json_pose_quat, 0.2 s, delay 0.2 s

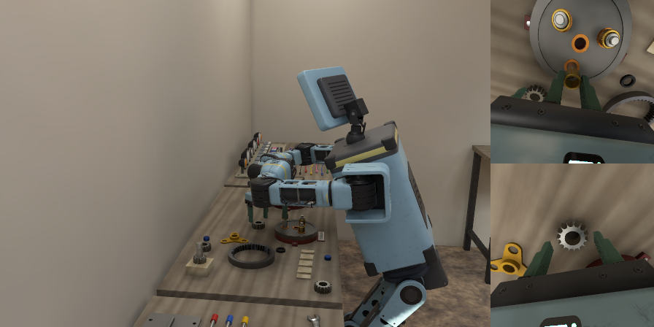R 507 -139 47, 0 0 -100, -60 -80 0, 70. L 376 -90 96, -1 0 -100, -24 97 0, 27. Base. Camera -34 1794 831, 29 -92 -26, -96 -29 -1
{"right": {"position": [0.507, -0.139, 0.047], "rotation": [0.002, 0.948, -0.317, -0.001], "gripper": 0.070}, "left": {"position": [0.376, -0.090, 0.096], "rotation": [0.004, 0.120, -0.993, 0.000], "gripper": 0.027}, "base": [0.000, 0.000, 0.000]}

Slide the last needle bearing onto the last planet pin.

{"left": {"position": [0.376, -0.090, 0.086], "gripper": 0.000}}
